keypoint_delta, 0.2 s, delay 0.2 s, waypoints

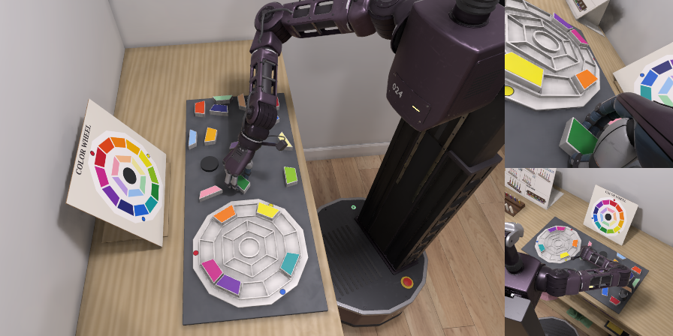R -46 863 584, 0 100 -1, -70 0 -71, 27, tips 13 20 104, 20 60 105, 5 59 105, -8 34 52, -18 33 47. Base. Camera 893, -1 81 59, 100 2 0

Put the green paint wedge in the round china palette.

R513461480485501496517501506t500512497i499492498m500493498r500500497l500500497 B500500500
